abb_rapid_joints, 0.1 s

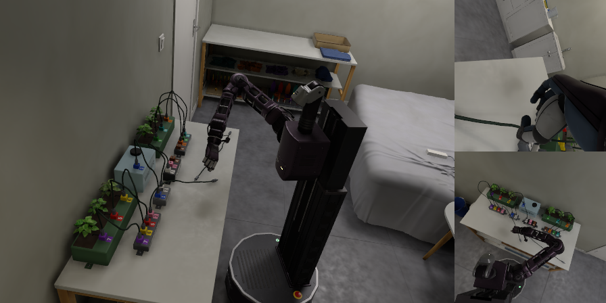R joints 123 50 -137 126 98 -16 -39, 434 -83 123, 41 8 -91, -8 100 5, 13, tips 14 21 91, 14 58 91, 5 36 62, -8 33 55, -18 33 50. Torso joints 577. Base. Camera 663 1125 1075, -21 -80 -57, -98 17 12
MoveAbsJ [123.1,50.4,-136.8,126.3,98.3,-16.5,-38.7], vmax, fine, tool0;
g_MoveTo 13.5;
Set_thumb [14.1,21.1,90.5];
Set_index [14.1,58.1,91.4];
Set_middle [5.0,36.2,61.9];
Set_ring [-8.3,33.5,55.4];
Set_little [-17.6,32.5,49.6];
Set_torso [577.0];
Set_base [0.0,0.0,0.0];

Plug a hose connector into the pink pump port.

MoveAbsJ [123.5,49.6,-137.2,126.4,97.3,-16.1,-37.0], vmax, fine, tool0;
g_MoveTo 13.7;
Set_thumb [14.2,20.7,90.2];
Set_index [14.0,58.6,91.3];
Set_middle [5.0,36.4,61.4];
Set_ring [-7.9,33.6,55.0];
Set_little [-17.6,32.8,49.4];
Set_base [3.8,-9.8,-1.1];
